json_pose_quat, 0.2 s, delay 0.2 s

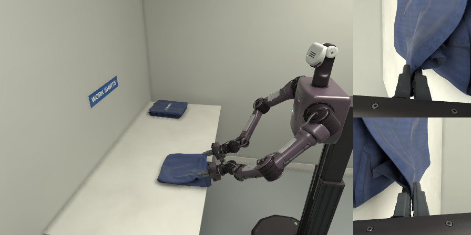R 628 -113 883, 91 0 -41, 41 0 91, 3. L 631 101 883, 91 1 -41, -41 -1 -91, 4. Base. Camera 463 1267 1909, 22 -86 -47, -97 -23 -4
{"right": {"position": [0.628, -0.113, 0.883], "rotation": [0.384, 0.592, 0.596, 0.384], "gripper": 0.003}, "left": {"position": [0.631, 0.101, 0.883], "rotation": [0.385, -0.596, 0.591, -0.384], "gripper": 0.004}, "base": [0.000, 0.000, 0.000]}

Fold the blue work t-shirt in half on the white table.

{"right": {"position": [0.598, -0.112, 0.850], "rotation": [0.391, 0.589, 0.591, 0.388], "gripper": 0.001}, "left": {"position": [0.599, 0.102, 0.850], "rotation": [0.392, -0.591, 0.587, -0.390], "gripper": 0.003}}
